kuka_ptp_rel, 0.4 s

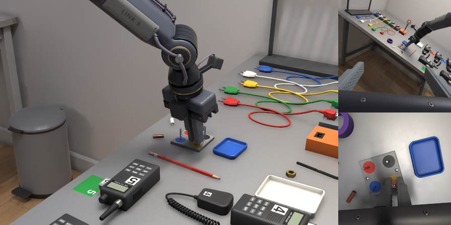R joints 14 57 -34 68 29 39 131, 574 -484 30, 25 0 -97, -3 -100 0, 8. L joints 5 10 -8 139 90 49 47, 387 89 277, 50 -81 -33, -74 -59 32, 110. Torso joints 532. Camera -140 -1056 527, 67 61 -43, 67 -74 0

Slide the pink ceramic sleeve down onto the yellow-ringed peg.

R: PTP_REL {A1 0.27, A2 0.37, A3 0.20, A4 -0.08, A5 0.16, A6 -0.33, A7 -0.21}
R: GRIP(0.0)
